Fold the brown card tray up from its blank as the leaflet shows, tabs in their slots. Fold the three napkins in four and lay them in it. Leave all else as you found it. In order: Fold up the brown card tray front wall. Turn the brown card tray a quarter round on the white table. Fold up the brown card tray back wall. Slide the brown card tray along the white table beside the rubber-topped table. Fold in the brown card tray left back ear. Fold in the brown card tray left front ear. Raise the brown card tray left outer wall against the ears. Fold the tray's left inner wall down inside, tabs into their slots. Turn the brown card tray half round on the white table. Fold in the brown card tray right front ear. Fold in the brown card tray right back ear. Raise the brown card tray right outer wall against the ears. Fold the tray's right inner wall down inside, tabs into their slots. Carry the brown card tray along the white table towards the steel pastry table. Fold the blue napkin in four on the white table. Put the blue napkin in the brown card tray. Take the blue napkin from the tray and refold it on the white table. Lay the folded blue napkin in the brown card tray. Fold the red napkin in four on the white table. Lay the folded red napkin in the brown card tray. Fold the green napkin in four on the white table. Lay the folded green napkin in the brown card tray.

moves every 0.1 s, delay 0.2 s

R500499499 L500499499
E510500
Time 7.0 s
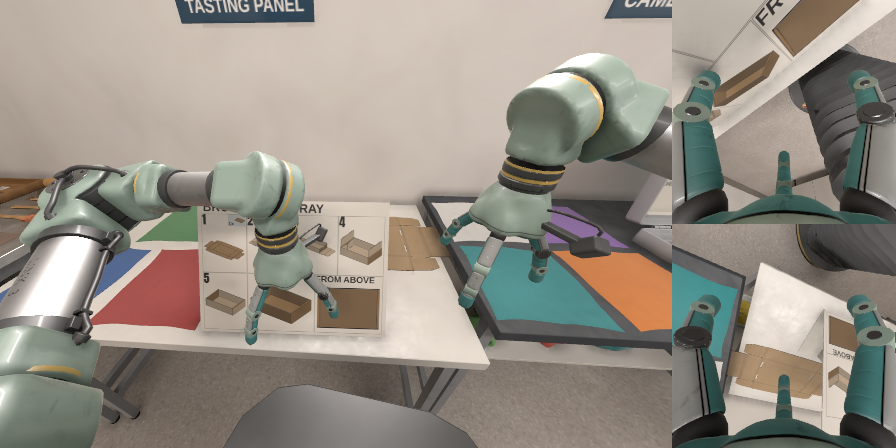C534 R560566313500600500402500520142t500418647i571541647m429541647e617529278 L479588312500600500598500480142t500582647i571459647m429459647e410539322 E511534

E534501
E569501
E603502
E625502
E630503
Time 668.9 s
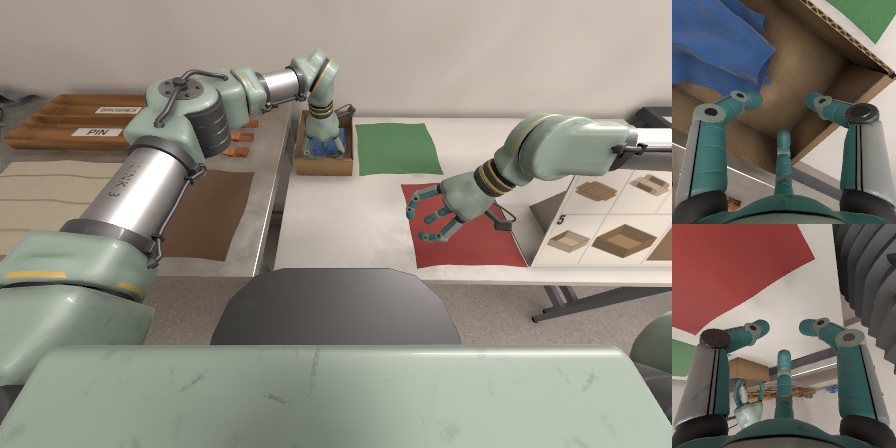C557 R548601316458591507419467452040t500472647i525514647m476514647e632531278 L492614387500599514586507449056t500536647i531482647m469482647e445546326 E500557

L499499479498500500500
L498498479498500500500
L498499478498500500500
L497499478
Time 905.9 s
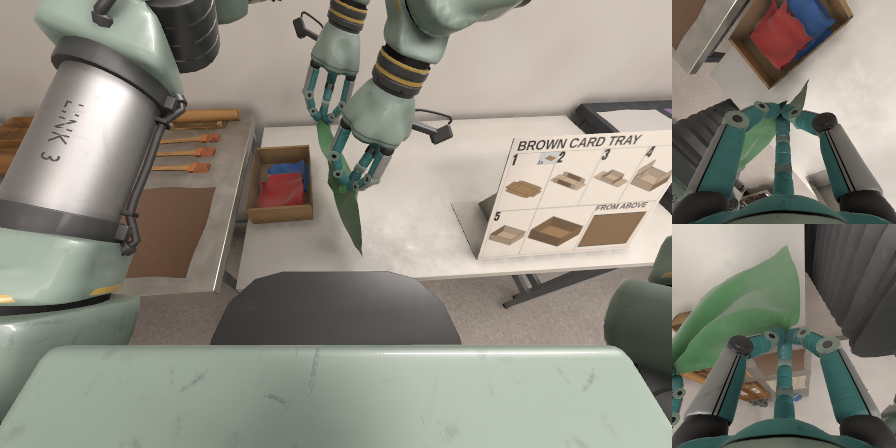C557 R505566314472596493441477422001t500493647i506507647m492506647e589499303 L494566362472596493513511599004t500505647i510492647m491493647e459511318 E500557

R488499490499507501500
hold
L500499499
hold
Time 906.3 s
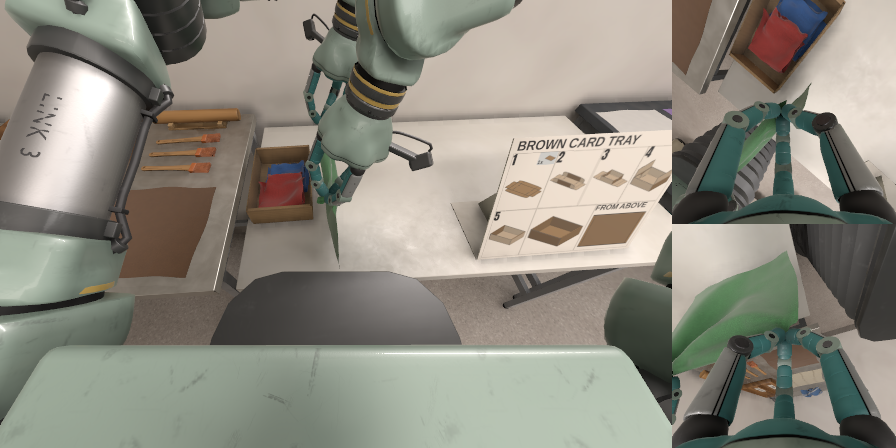C557 R498567308470595498429476433001t500493647i506507647m492506647e583493302 L494566360469595498530511595004t500505647i510492647m491493648e457509317 E500557

R500499499
hold
hold
hold
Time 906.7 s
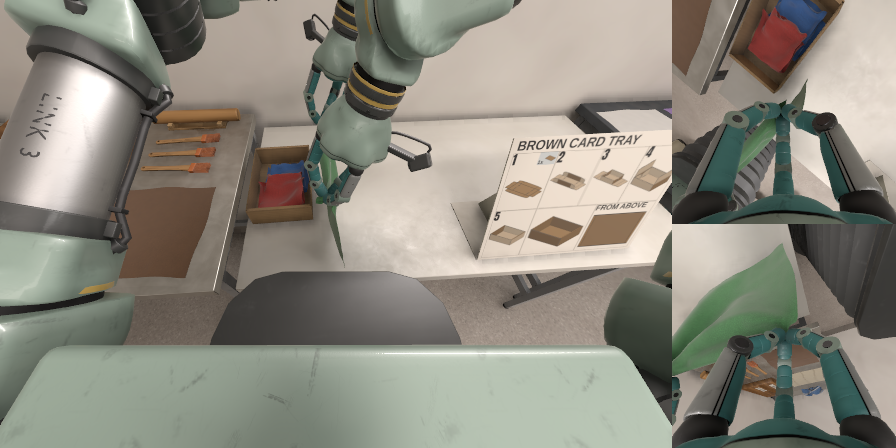C557 R498566308469595497429475434001t500493647i506507647m492506647e583493302 L494567360469595498530512595004t500505647i510492647m491493648e457509317 E500557

hold
hold
hold
hold
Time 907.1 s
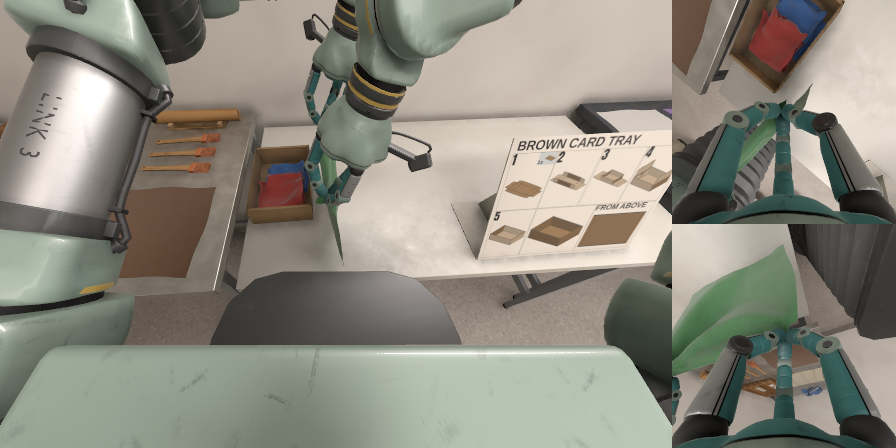C557 R498567308469595497429475434001t500493647i506507647m492506647e583493302 L494566360469595498530512595004t500505647i510492647m491493648e457509317 E500557

hold
hold
hold
hold
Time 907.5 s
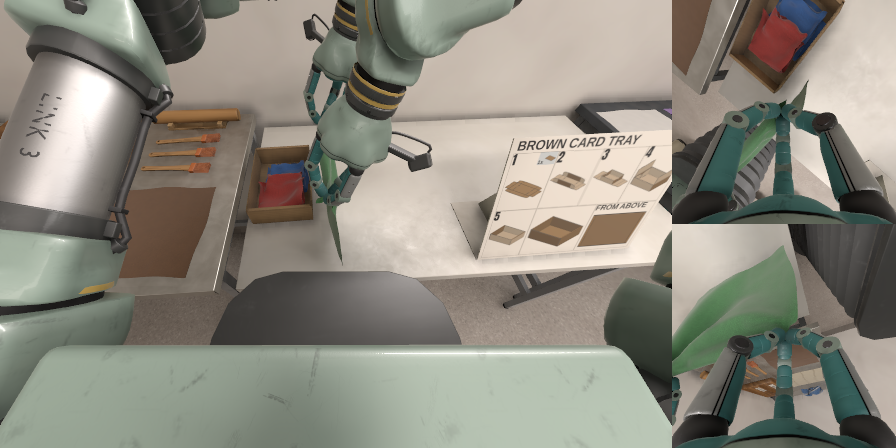C557 R498567308469595497429475434001t500493647i506507647m492506647e583493302 L494566360469595498530512595004t500505647i510492647m491493648e457509317 E500557

hold
hold
hold
hold
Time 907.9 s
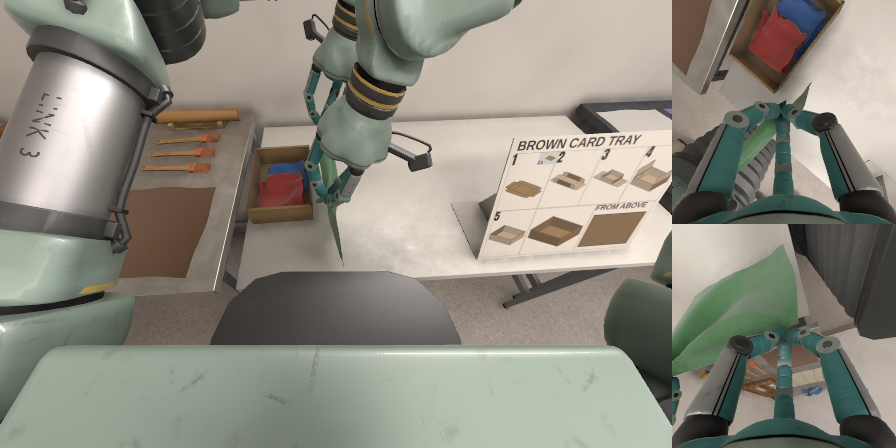C557 R498567308469595497429475434001t500493647i506507647m492506647e583493302 L494566360469595498530512595004t500505647i510492647m491493648e457509317 E500557

hold
hold
hold
R497504500501501499500 L497504500500500499500
R494510502501501498500 L496510502500501498500
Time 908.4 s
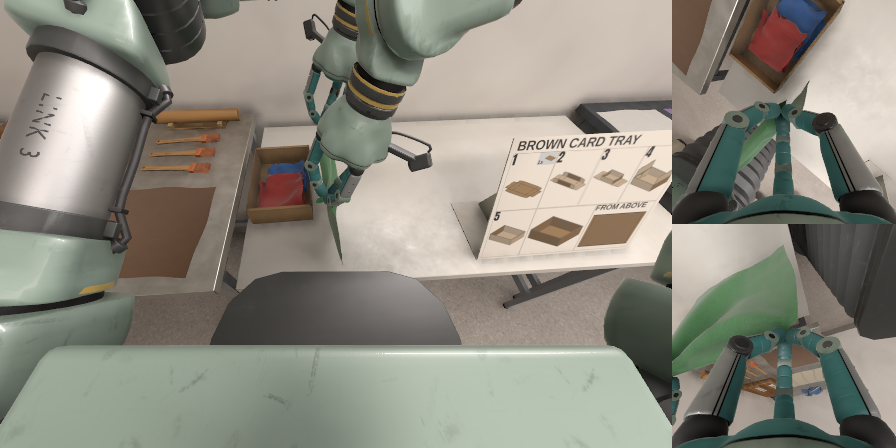C557 R498567308469595497429475434001t500493647i506507647m492506647e583493302 L494566360469595498530512595004t500505647i510492647m491493648e457509317 E500557

R494515503501502497500 L496515503500501497500
R496516504501502497500 L499516504500501496500
R503515503501502496500 L504515503500501496500
R510514502501501496500 L511514502501501496500
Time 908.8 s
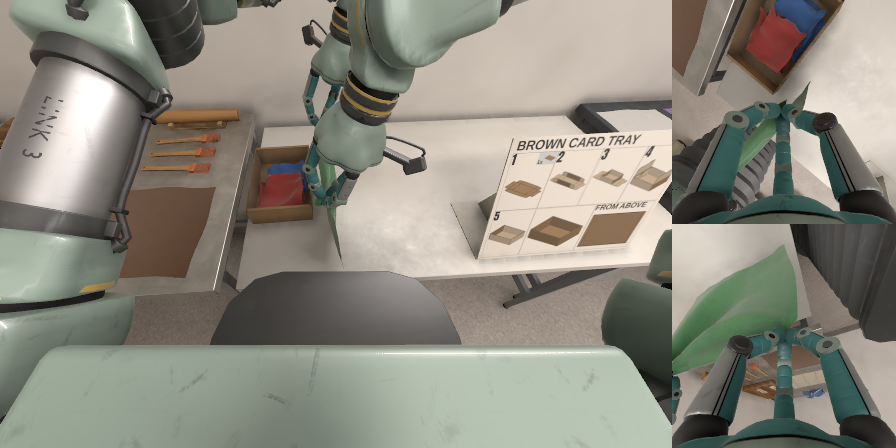C557 R497569309471596499428477434001t500493647i506507647m492506647e580493303 L494569361471596498531511595004t500505647i510492647m491493648e455511318 E500557

R517513501500500496500 L517513501501500496500
R521513501500500496500e508505501 L521513500501500495500e512519505
R523513501500500495500 L523513500500500495500e514519505
R523513501501500495500 L523513501500500495500e515519504
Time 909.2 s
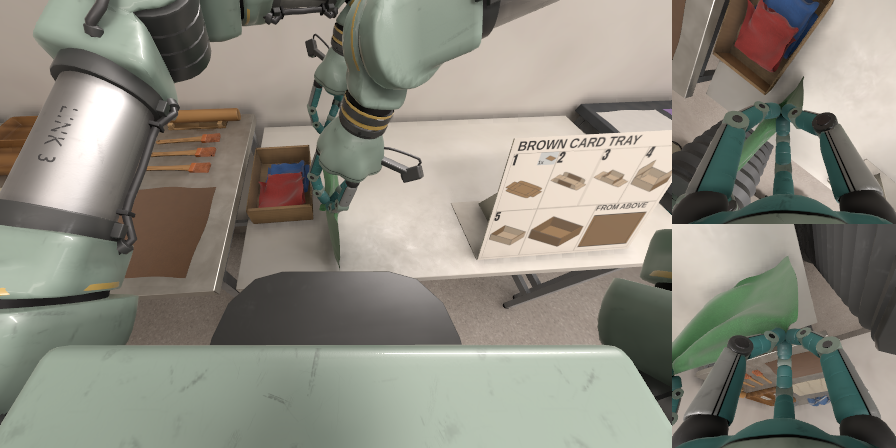C557 R499574310475597500426481435001t500493647i506507647m492506647e580494304 L497574362475597499532509594004t500505647i510492647m491493648e455515320 E500557

R522513501501500495500 L522513501501500495500
R522513500500500495500 L522513501501500495500
R522514500500500495500 L522514500501500495500
R522515501500500494500 L521515500501500495500
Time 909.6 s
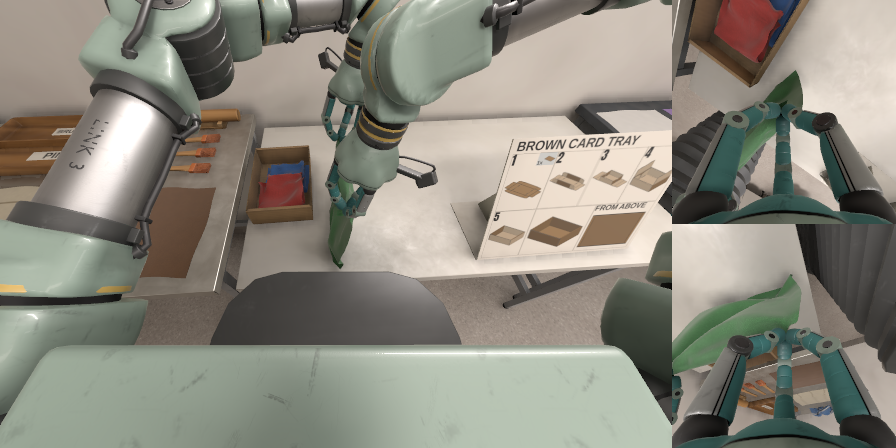C557 R507580311480598500426485435001t500493647i506507647m492506647e583495304 L504579363480598499532508594004t500505647i510492647m491493648e459521321 E500557

R521517501501500494500 L521517500500500495500
R521517501501500494500 L520517500501500495500
R520517500501500495500 L520518500500500494500
R520517500500500495500 L520517500501500494500
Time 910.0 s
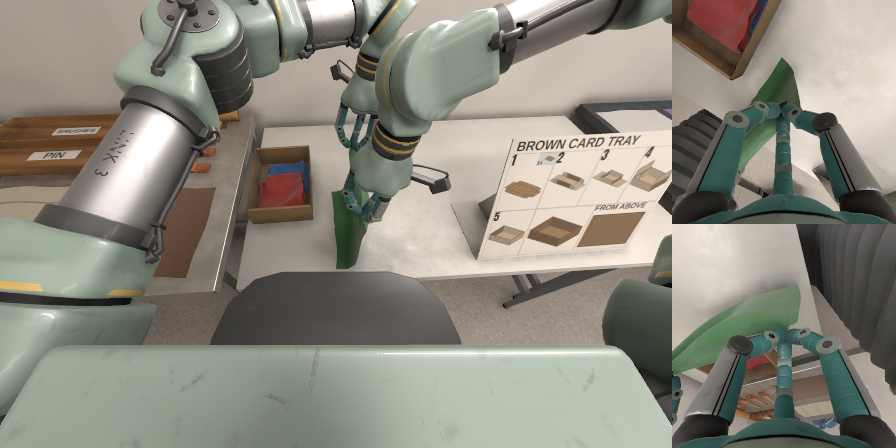C557 R514585312486599500425489435001t500493647i506507647m492506647e586498304 L512585363486599499533505594004t500505647i510492647m491493648e463525322 E500557

R520518500500500494500 L520517500500500494500
R520517500500500494500 L519516500501500495500
R514512500 L513512500
hold
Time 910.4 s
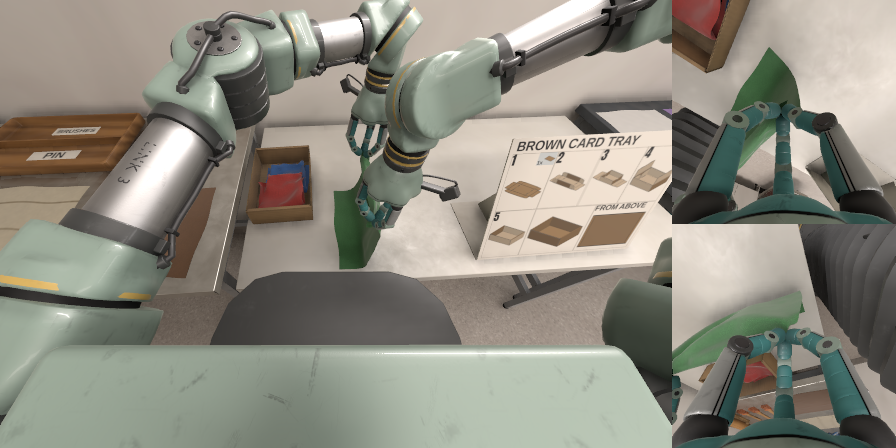C557 R521590312491600500424493435001t500493647i506507647m492506647e588500304 L518590364491600499533503594004t500505647i510492647m491493648e467531322 E500557

hold
L499498498500500499500
hold
hold
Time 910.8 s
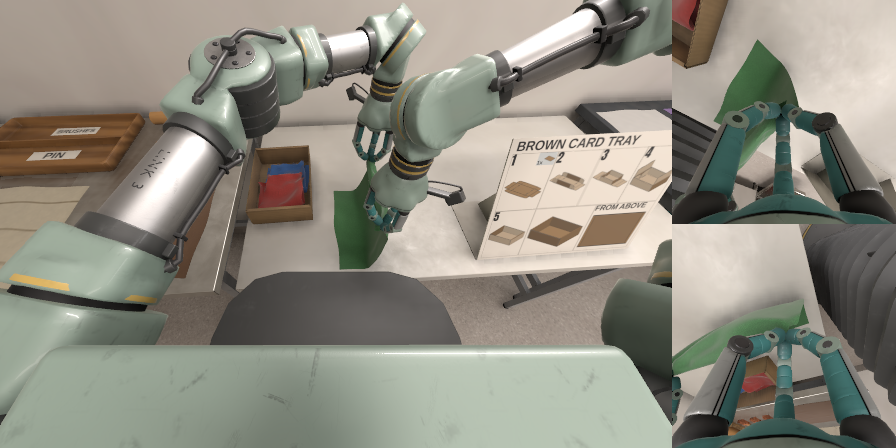C557 R525594312495600500424496435001t500493647i506507647m492506647e589502305 L523594364494600500533502594004t500505647i510492647m491493647e469534322 E500557

hold
hold
R499499500
hold
hold
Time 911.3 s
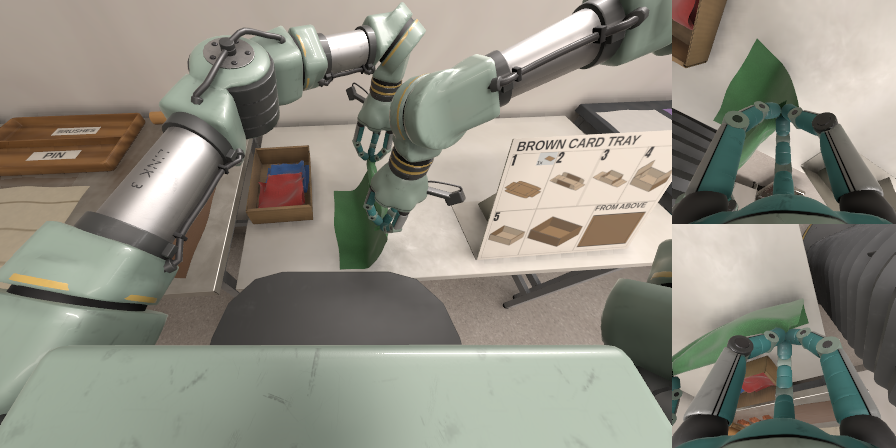C557 R525594312495600500424496435001t500493647i506507647m492506647e589502305 L523594364495600500533502594004t500505647i510492647m491493647e469534322 E500557

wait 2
R502505498500500499500 L501505498500500499500
R504510498500500498500 L504511498500500498500
R506516497500500496500 L506516498501501496500
R507517497501500496500 L507517498501501496500
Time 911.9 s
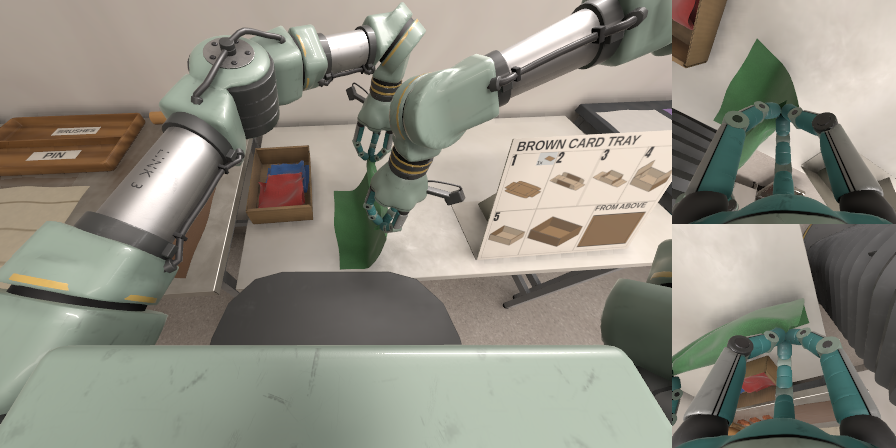C557 R525595313495600500424496435001t500493647i506507647m492506647e589502305 L523594364495600500533502594004t500505647i510492647m491493647e469534322 E500557

R505518497501500496500 L505518497501501496500
R503518497501500496500 L502519497500500496500
R499519497500500498500 L498520496
R495521497 L494521497500500499500
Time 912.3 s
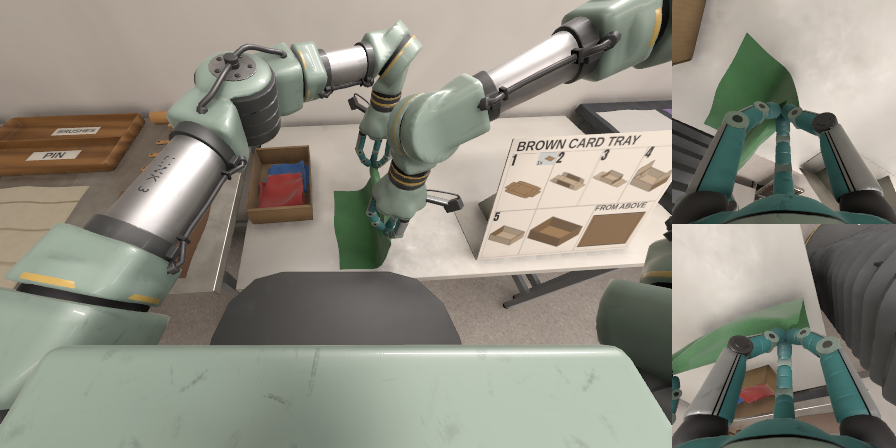C557 R528600312499600501424500435001t500493647i506507647m492506647e588504307 L526600364499600500534500594004t500505647i510492647m491493647e468538322 E500557

R490523497500500501500 L490523496
R487524497 L486524497500500501500
R483524497500500501500 L483524496500500501500
R481524496 L481523496
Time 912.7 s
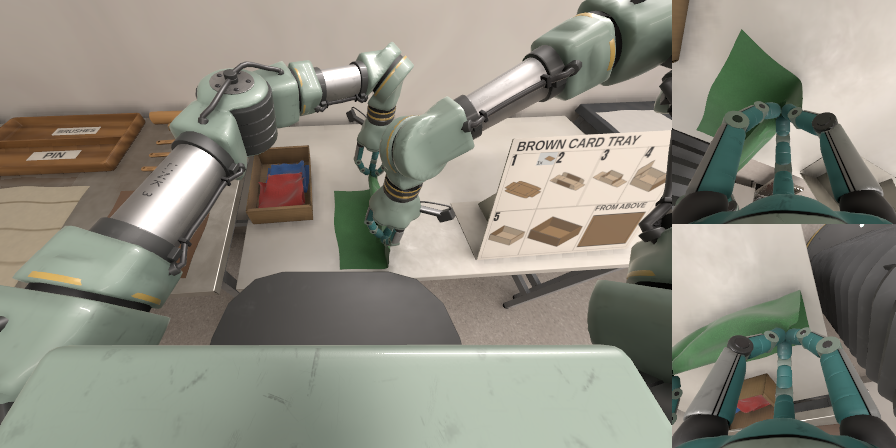C557 R527607311501600500424501435001t500493647i506507647m492506647e585509311 L525607363501600500534500594004t500505647i510492647m491493647e466543323 E500557

R479523496 L480522496
R480521496 L479522496
R481519497 L480519497
R482516498 L481517497
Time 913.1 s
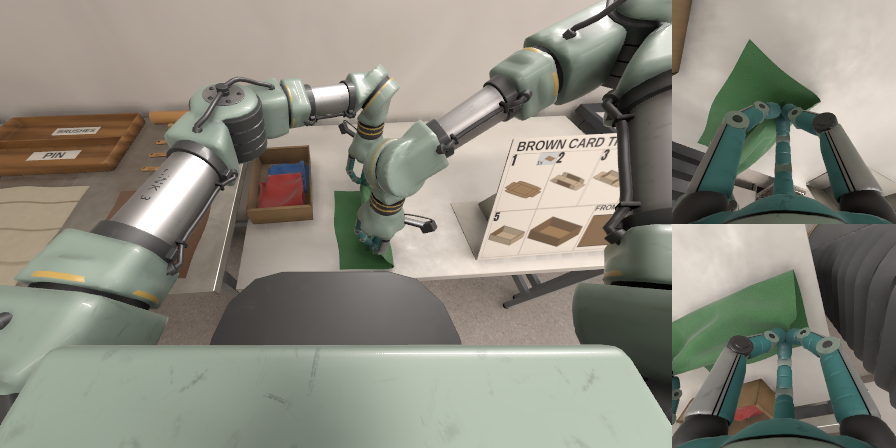C557 R522616311500600500424500435001t500493647i506507647m492506647e578516316 L519616362500600500534500594004t500505647i510492647m491493647e460548325 E500557

R483514497 L482514498
R483512497 L483512498
R483512497 L483511498
R484511498 L485510497
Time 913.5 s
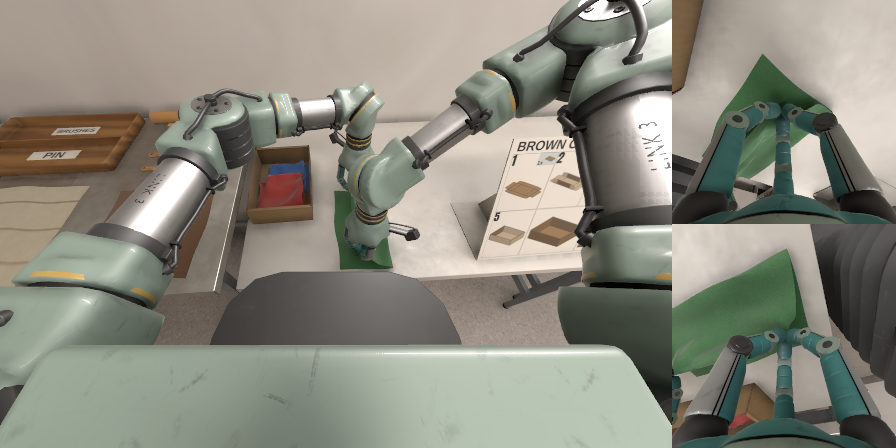C557 R516622310500600500424500435001t500493647i506507647m492506647e571521320 L513622362500600500534500594004t500505647i510492647m491493647e454552325 E500557

R489508498 L489507498e493511500
hold
R498500498 L498500499
hold
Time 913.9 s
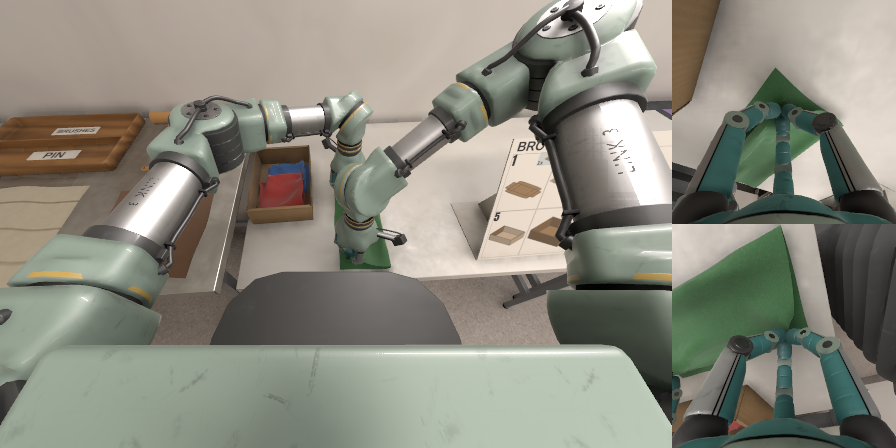C557 R511626310500600500424500435001t500493647i506507647m492506647e565525322 L509626361500600500534500594004t500505647i510492647m491493647e449554325 E500557

hold
hold
Lm518512488
Rt500506495i492492492m511493492 Lt500493494i489508492m511508492
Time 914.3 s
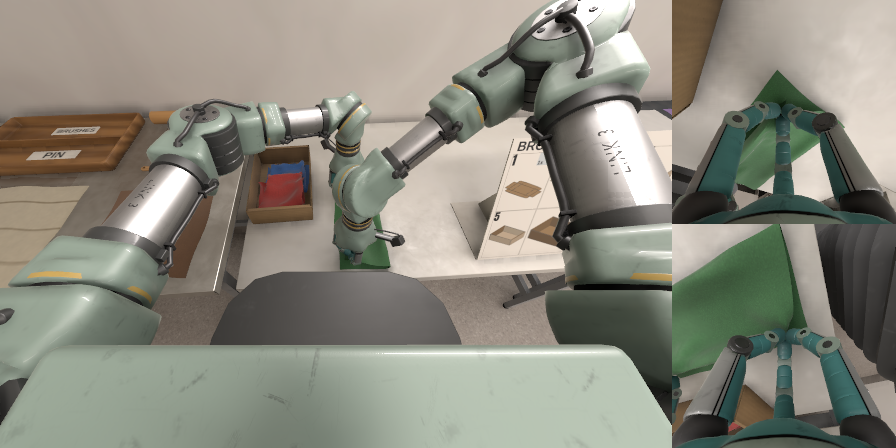C557 R510626310500600500424500435001t500493647i506507647m492506647e564525322 L508626362500600500534500594004t500505647i510492647m491493647e448555325 E500557

Rt500492499i505500498m497501498 Lt500508498i502501497m498500497
Rt500482500i515505500m487507500 Lt500519499i512495499m488495499
Rt500481501i517507501m485509501 Lt500520500i514493501m487492500
Rt500487501i513507502 Li512494502
Rt500496500i506503500m495503500 Lt500505501i505497501m495497501
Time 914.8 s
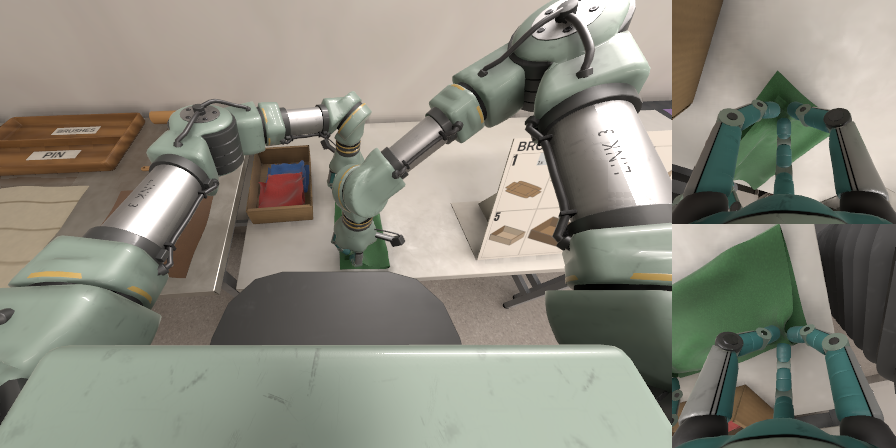C557 R510626310500600500424500435018t500482646i514508646m486508646e565525322 L508626362500600500534500594018t500518646i515491645m485492646e448555325 E500557

Ri501501500
Lt500499500
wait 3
R500488499t500499500i501501500m499501500 L499488498t500501500i501500500m499500500
R500477499 L499477498
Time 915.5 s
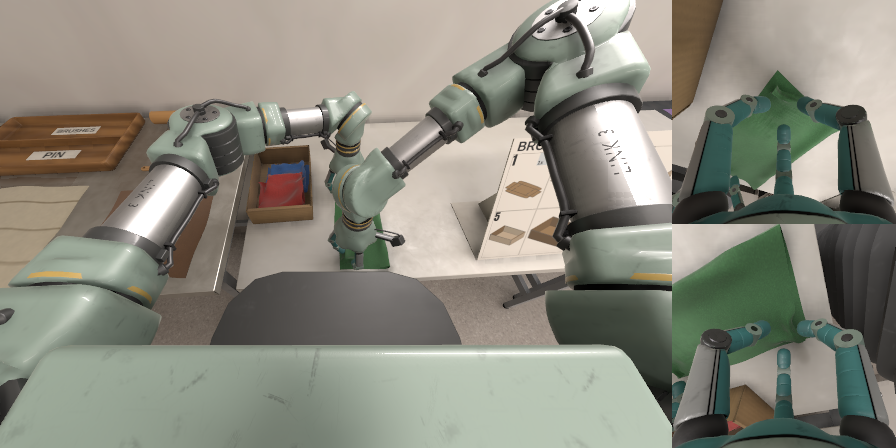C557 R510626310500600500424500435036t500474646i522513646m478513646e565525322 L508626362500600500534500594036t500526646i522487647m477487647e448555325 E500557

R500467499 L499467499
R500466498 L500466499
R499475498 L500475498
hold
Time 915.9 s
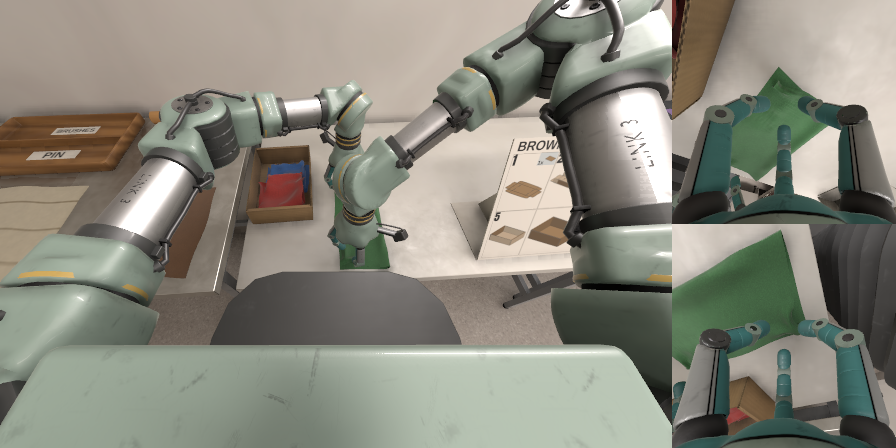C557 R510619310500600500424500435038t500473646i523514646m477514646e565520320 L508620362500600500534500594037t500527646i523487647m477487647e448552326 E500557

hold
R500499500
hold
hold
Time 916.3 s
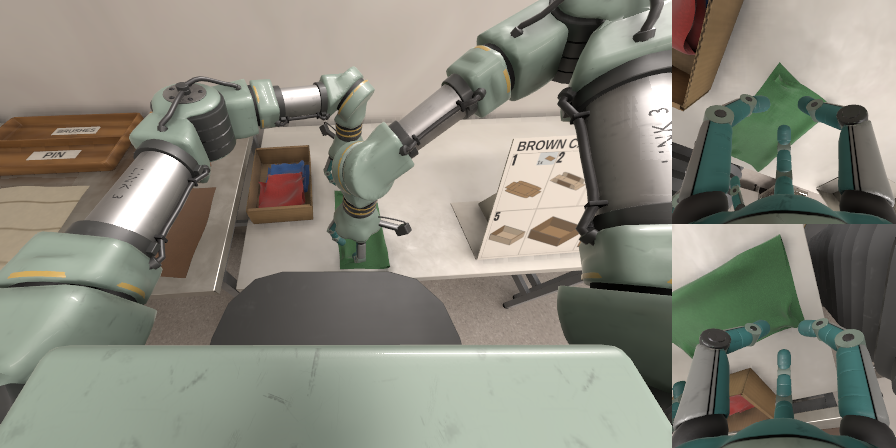C557 R510615310500600500424500435038t500473646i523514646m477514646e566515319 L508615362500600500534500594037t500527646i523487647m477487647e447548326 E500557

hold
L500498499
hold
R500499499
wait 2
R508500507503501501500t500508500i493496500m507496500 L508501501501501498500t500492500i492504500m508504500
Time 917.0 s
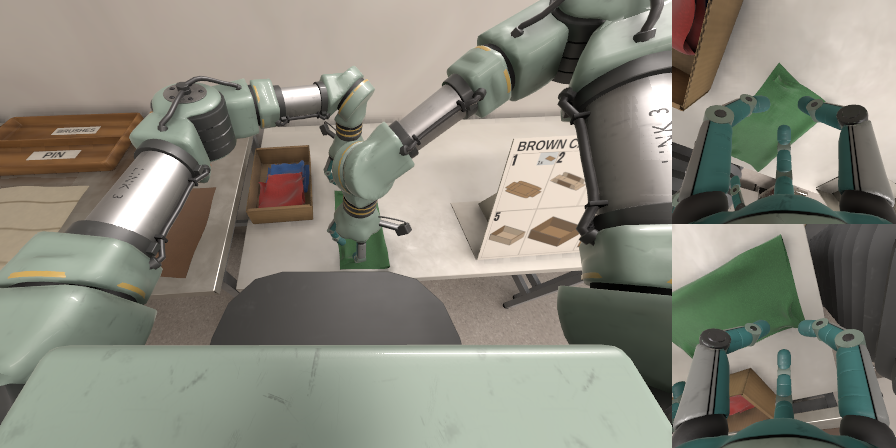C557 R511615310500600500424500435038t500473646i523514646m477514646e566515318 L508615362500600500534500594037t500527646i523487647m477487647e447548326 E500557

R516502516505503502500t500512500i490494500m510494500 L515504503501502495500t500488500i489506500m511506500
R523503524507504502500t500512500i490494500m510494500 L522506504501503493500t500488500i489506500m511506500
R525504527508504502500t500501499i498499499m502499499 L524507505501504493500t500498499i496502498m504502498
R525504528509504502500t500505498i493496497m507496497 L524507505501504493500t500494497i491505495m509505495
R524504528509504502500t500501500i499499500m501499500 L523507505501504492500t500499500i498501499m503502499
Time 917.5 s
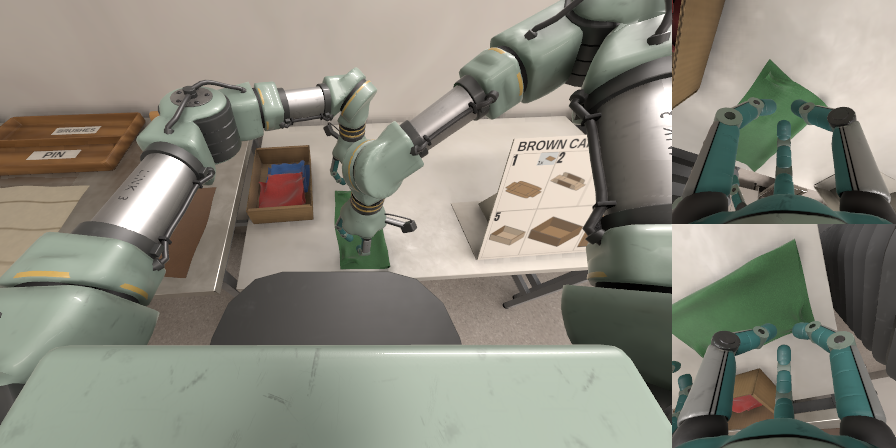C557 R515616314498600504423501437019t500484647i516509647m485509647e572516318 L512616363504600501535498594017t500516647i515491647m485491647e450549326 E500557

R524505528508504502500t500506498i493496497m507496497 L522507504501503492500t500494498i493504497m507504497
R522506530508504502500t500509496i490494494m510494494 L520508504501503492500t500492497i490506495m510506495
R520509535509504503500t500511495i486492492m514492492e531526496 L519509504502503493500t500489495i487508493m513507492
R519511539509504503500t500496502i504502503m496502503e531532496 L516511503501504494500i490506494
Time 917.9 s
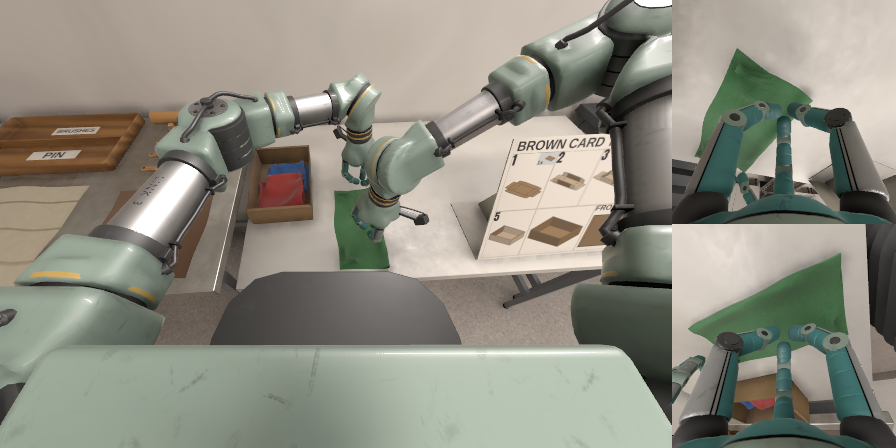C557 R522617324496599514420505441010t500487645i512507645m489507645e581518316 L520619365513599501539494592006t500513645i509495644m491495645e454553325 E500557

R516514540509503503500t500496502i503502503m497502503 L513512502501503495500t500505502i504497503m496497503
R514515537509503502500t500497503i504502504m496503504 L510513502501503496500t500503502i502498502m499499502
R510515529t500501500i499499500m502499500 L507512501501502497500t500503502i504497502m496497502
R505514520t500500501i501501501m499501501 L505512500t500496499i496502498m504502498
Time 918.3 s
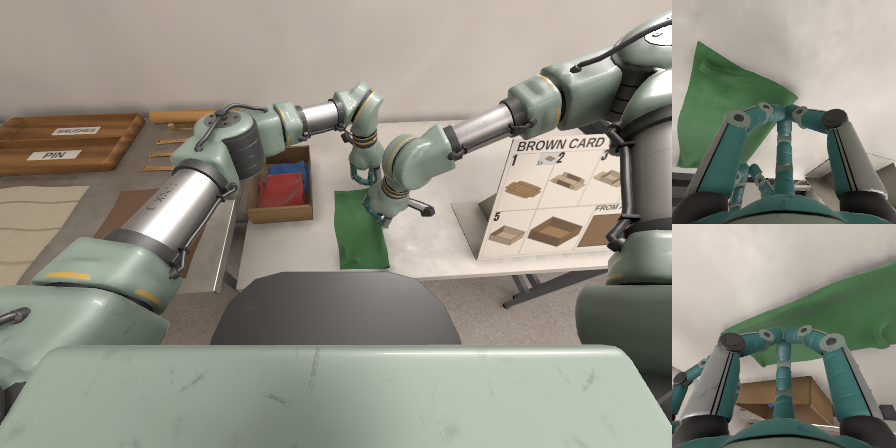C557 R529621336494597523417508445005t500488645i509505644m491505644e591526314 L526623366520598501542491590000t500509644i506497643m494497643e457558324 E500557

R502514510t500503499i496498498m504498498 L503511499t500502501i502498502m498499502
R500513504t500499501i501501501m498501501 L502511498t500498499i496502499m504502499
R500509500t500499501 L500507499t500502501i503498502m497498502
Lt500501501
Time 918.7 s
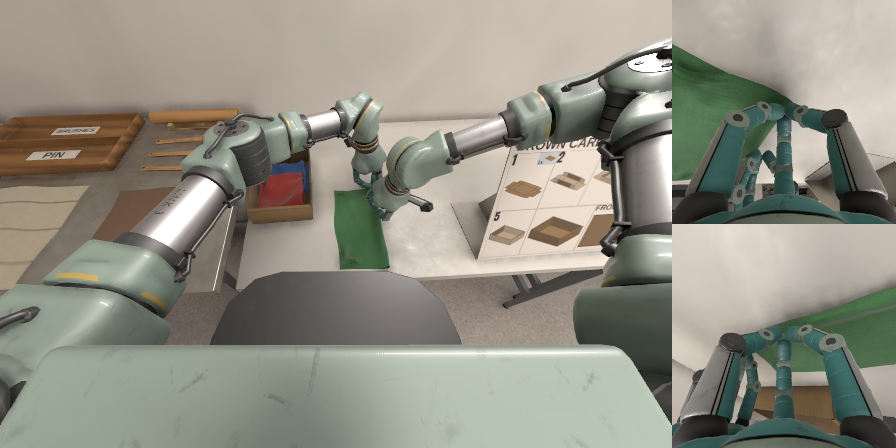C557 R532626344494596528416510447006t500488646i509505646m491505646e593532314 L529626367522598501543489589002t500510645i507496644m493496644e459561323 E500557

hold
R499499498
hold
hold
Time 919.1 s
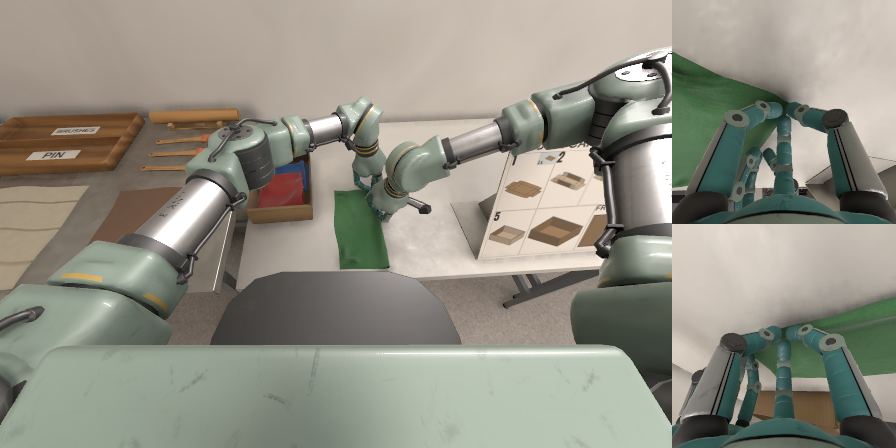C557 R532629345494596529416510447008t500488647i510506646m490506646e593534315 L529629367522598501543489589007t500512646i510494646m490495646e460562323 E500557

hold
hold
hold
R498498499
L498499499
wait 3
L499498498
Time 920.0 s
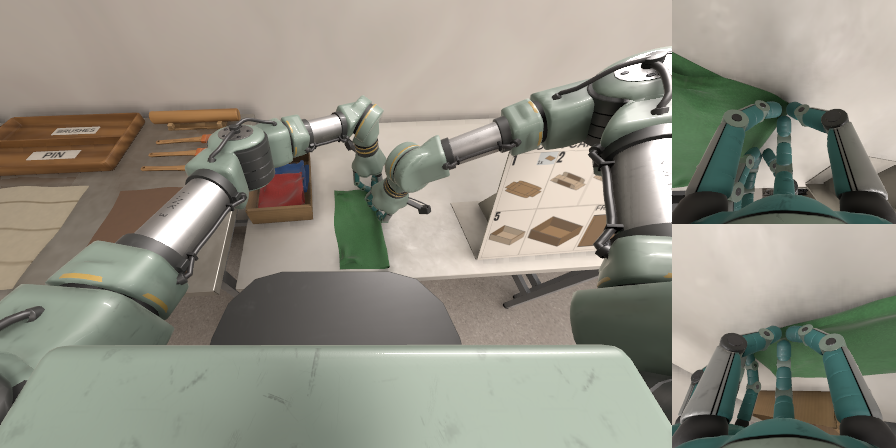C557 R532629345494596529416510447008t500488647i510506646m490506646e593534315 L529629367522598501543489589008t500512647i510494646m490494647e460562323 E500557

L499499498
L499500498
L499502498
L500503498
L500503499
L500502499
L500502499
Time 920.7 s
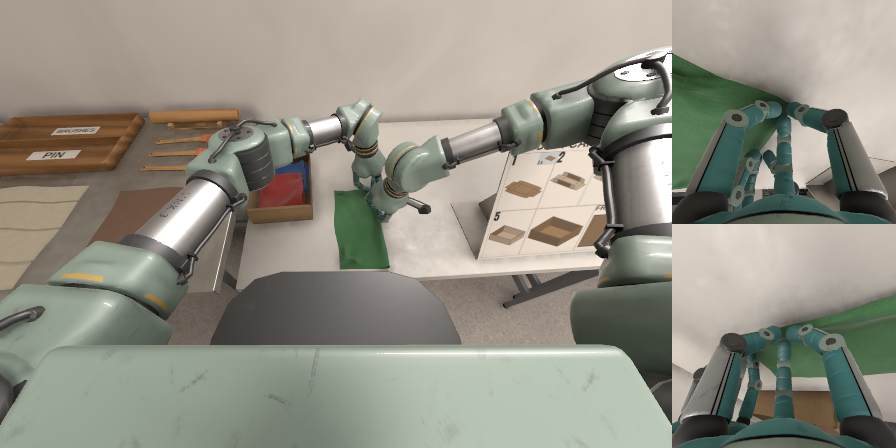C557 R532629345494596529416510447008t500488647i510506646m490506646e593534315 L529630367522598501543489589008t500512647i510494646m490494647e460563323 E500557

hold
hold
Li503499502
hold
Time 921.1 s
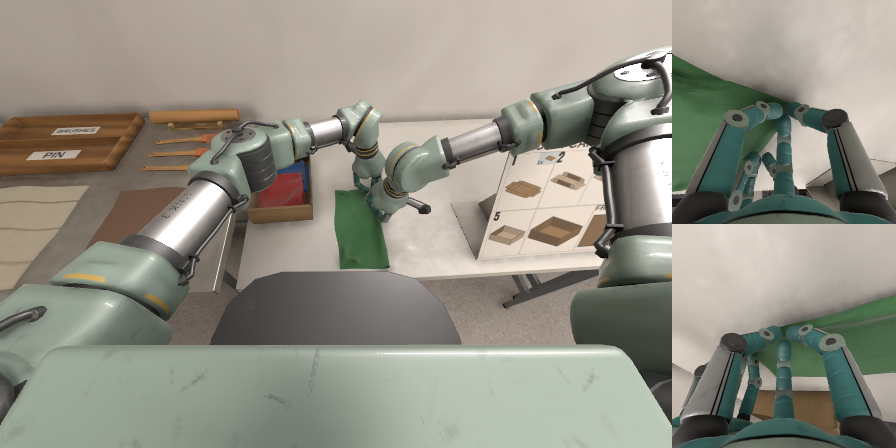C557 R532629345494596529416510447008t500488647i510506646m490506646e593534315 L529631367522598502543489590006t500512647i508495645m490494647e461563323 E500557

hold
R500500499 Li504498503
R500503500 L500501498i505498503
R499504500
R499503500 Li506497503
R499501499
R499500499 Li507497503
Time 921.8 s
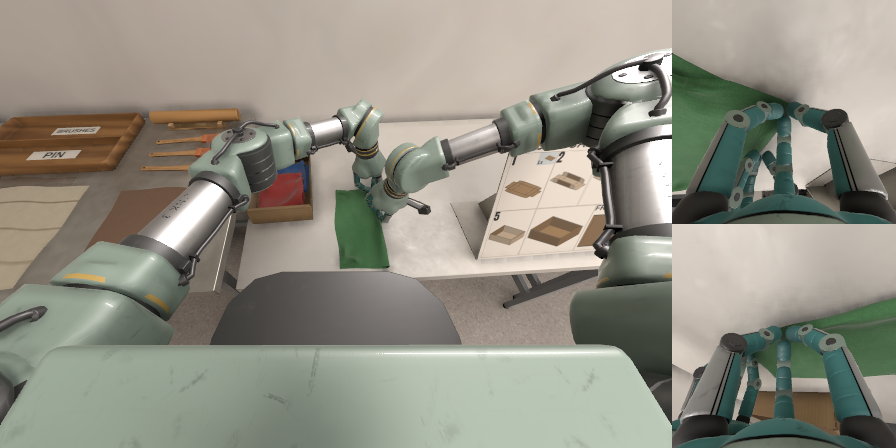C557 R532630345494596529416510447008t500488647i510506646m490506646e593535315 L529631367522598502543489590006t500512647i508495646m490494647e461563323 E500557

R499500499 L499501498i507497504
R499501500 Li507496504
R499501496 Li508496504
R500501490499500500500
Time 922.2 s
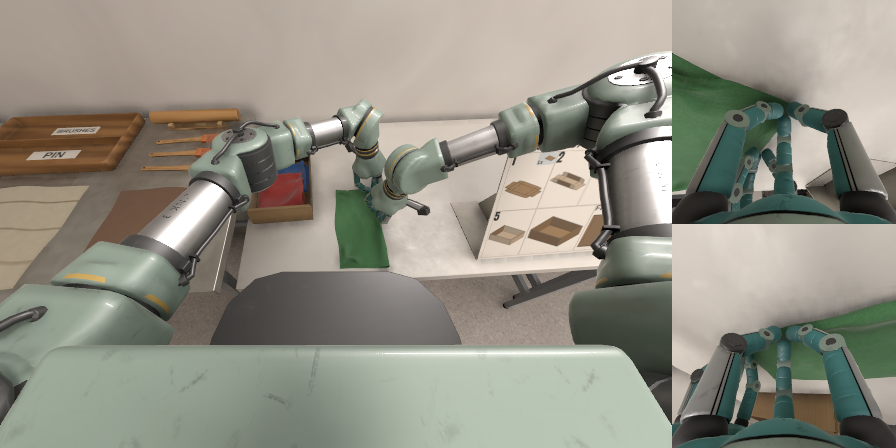C557 R532630345494596529416510447008t500488647i510506646m490506646e593536315 L529631367522598502543489590006t500512647i509495646m490494647e461563323 E500557

R501500483
R501501480498500500500 Li508495504
R501501478498500500500i503502502 Li509495504
R500501478497500500500
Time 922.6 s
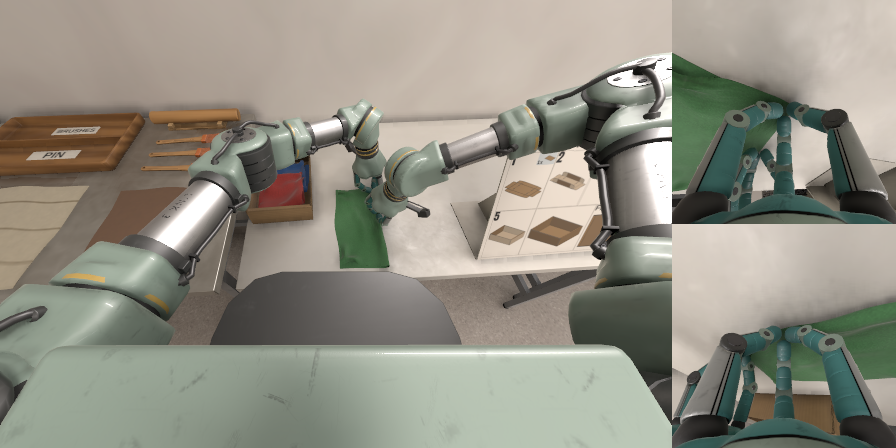C557 R532631343493596528416510447006t500488647i508505645m489506646e594536315 L529631367522598502543489589006t500512647i509495646m490494647e461563323 E500557

R500502478497500500500i504502502
R500502478497500500500i506503503 Li510495504
R501503478497500500500i507504503
R501504477i508504504
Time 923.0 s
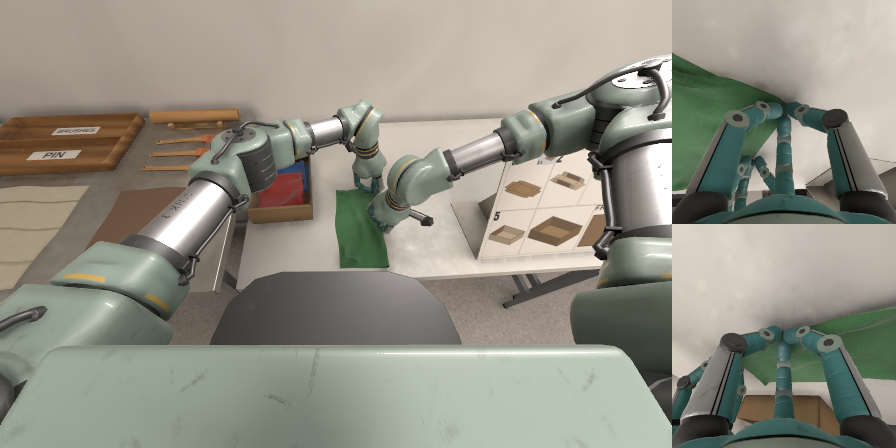C557 R532631337493596526416508446005t500488647i507504645m489506646e595536315 L529631367522598502543489589007t500512647i509494646m490494647e461563323 E500557

R501505477497500500500 Li510496505
R501505476497500500500i509505504
R501505475496500499500i510505504
R501505475496500499500i511506505 Li511496505
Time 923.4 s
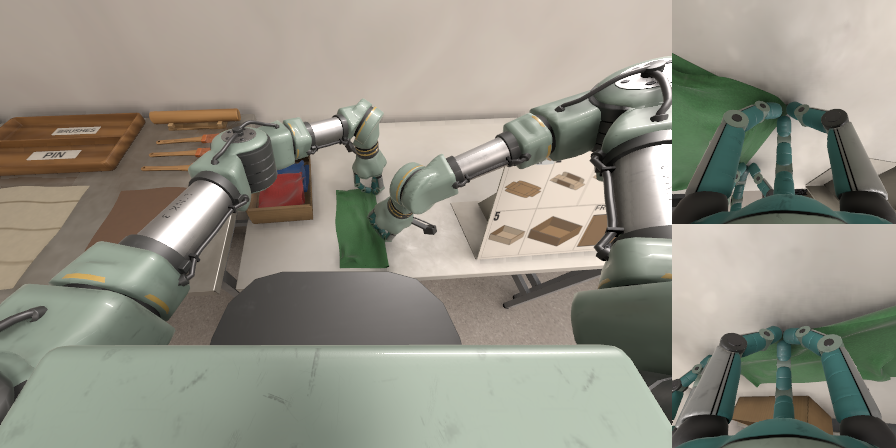C557 R533631330493597524416507446005t500488646i507504645m489506646e596536314 L530631367522597502543489589007t500512647i509494646m490494647e461563323 E500557

R501505475496500500500
R502506474496500500500i512507506
R502506475496500500500
R502505474496500500500t500498501i512508506 L499502499i511495504
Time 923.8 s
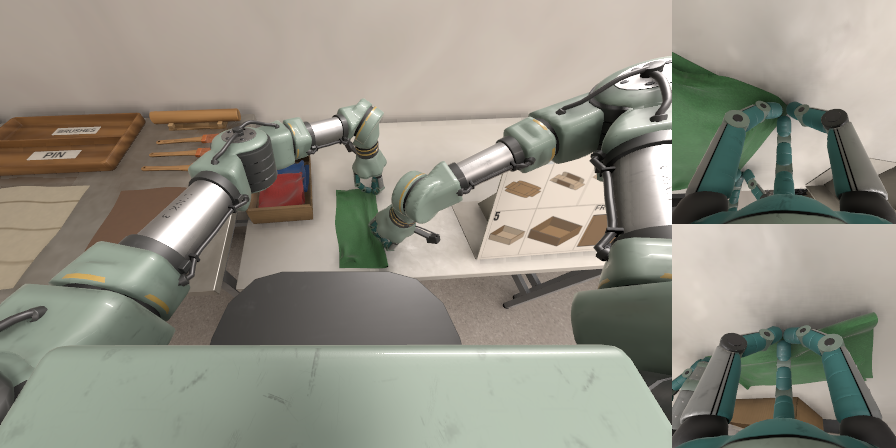C557 R533631324494597522416507446005t500489646i508504645m489506646e596536314 L530631367522597502543489589007t500512647i509494646m490494647e461563323 E500557

R501505475495500500500i513508506
R501505475i514508506 Li512495504
R502505475496501500500 L498501499
R502505475496501500500i515508506
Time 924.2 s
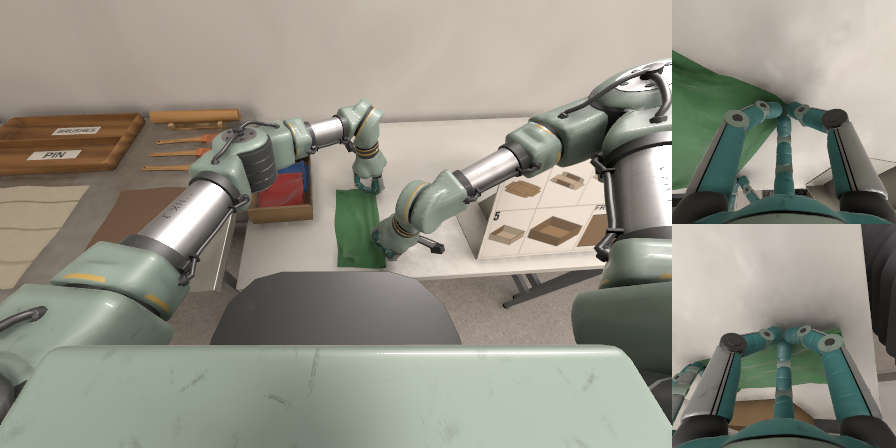C557 R534631316493598519416505445005t500489646i508505645m489506646e596537314 L530631367522597502543489589007t500512647i510494646m490494647e461563323 E500557

R501505478t500498502i515508507 L498502499
R501505485497500500500i515509507
Ri515509507
Ri515509507 Li510496504
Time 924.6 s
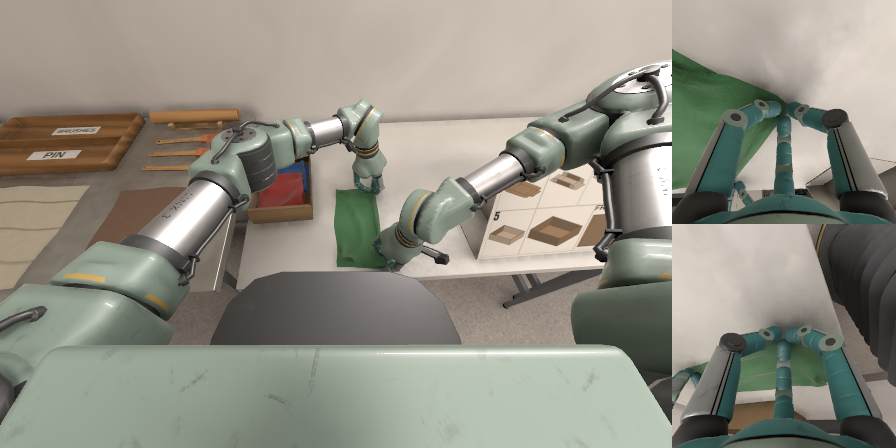C557 R534631310493599516416503446006t500488646i509505645m489506646e596537314 L530630367522597502543489589008t500512647i512494647m490494647e461563323 E500557

R500506496i516509507 Li509496504
L499501499
L499502499
Rt500498500
Ri516509507 Li508496504
Ri517509507
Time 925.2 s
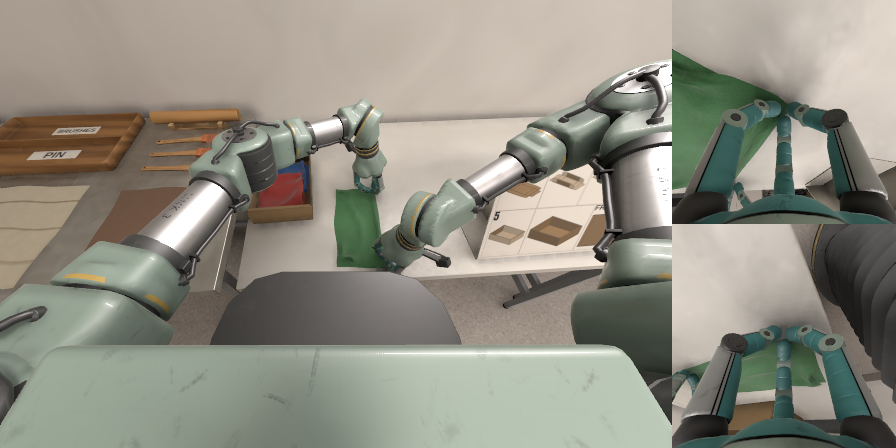C557 R534631308493599515416503445007t500488647i509506646m489506646e596537315 L530630367522598502543489589008t500512647i512494647m490494647e461563323 E500557

Rt500499500
Ri518510507
Li508496504
R500502498i519511507 L498498498
R500494498t500500501e506504497 L497492498
R500487499e509500495 L496486498i507497504
R500482501t500501500i518510506e509495494 L494483498
R500481506500498500500t500493499i517510501m493504500 L491482497500499501500t500507500i505497499m493496500
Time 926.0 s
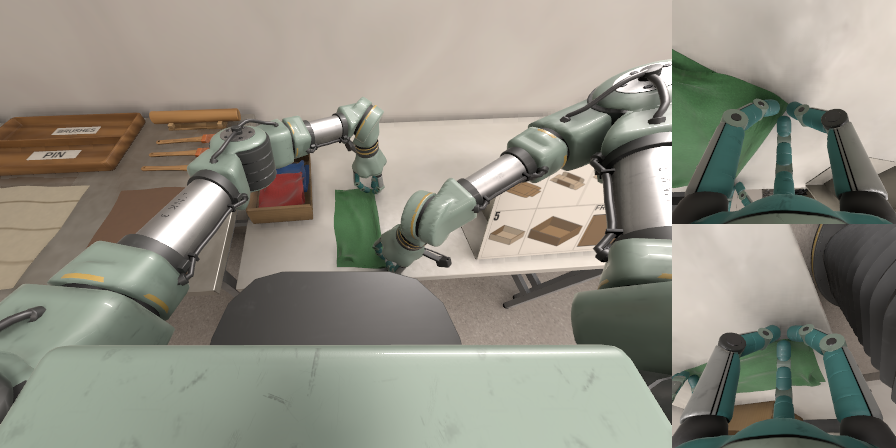C557 R534631308493599514416502445009t500487647i511506647m489506646e596537314 L529630367522598502543489589010t500512647i513493648m490494647e461563323 E500557

R500481513500492500500t500489499i504502497m489506500 L487484496499498503500t500515500i507495496m486492500
R500482519500487500500i495497495 L483487495499496505500t500515500i507495496m486492500
R501484525500484501500i491495496 L479490495498496506500t500510500
R502485527500483501500t500498500i493496497 L477492495498495507500
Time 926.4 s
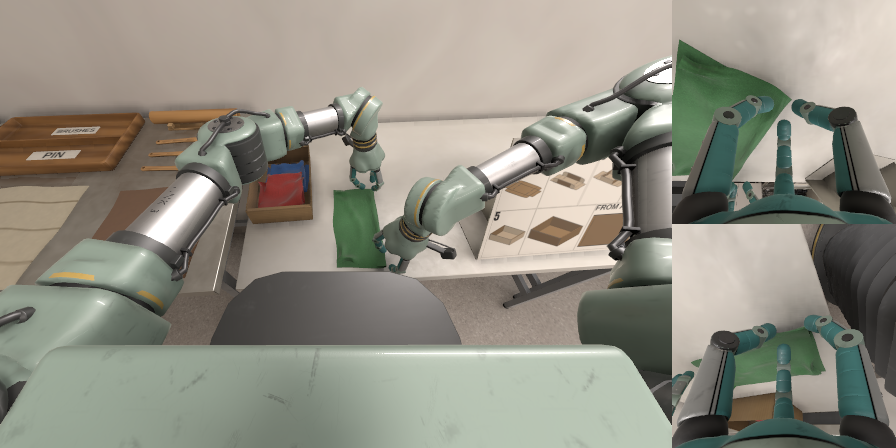C557 R535625310493599513419502442034t500479646i530517650m483510646e599534312 L526624366520598501542490590029t500522647i521488648m482490646e457559324 E500557

R502486529500483501500 L476493495498495507500i501499500
R502486528501483501500 L476493494498495507500
R502485529501483501500 L475492495498495507500
R501485528500483501500 L475493495498496507500
